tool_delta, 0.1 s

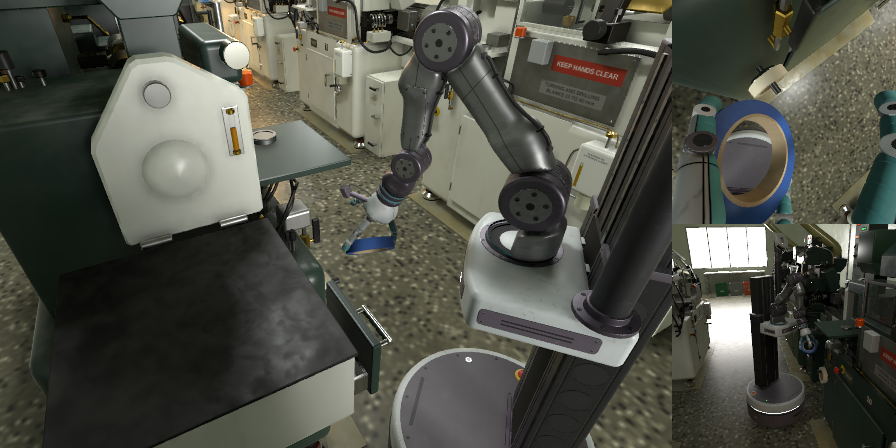R 57 550 762, -37 90 22, 61 6 79, 119, tips 0 -71 123, 75 44 111, -61 35 121. Camera 1287, -1 57 82, 100 2 0

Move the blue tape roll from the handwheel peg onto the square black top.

R504451451507498472500t500510503i500500500m515490505
